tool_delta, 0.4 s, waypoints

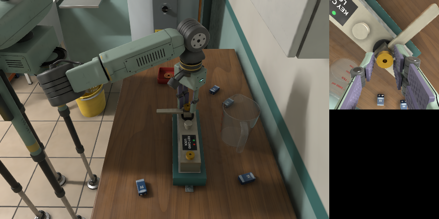R 68 552 615, 0 100 0, -70 0 71, 30. Base. Camera 702, -1 68 73, 100 2 0

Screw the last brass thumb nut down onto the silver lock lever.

R500500500500501412503 B500500500
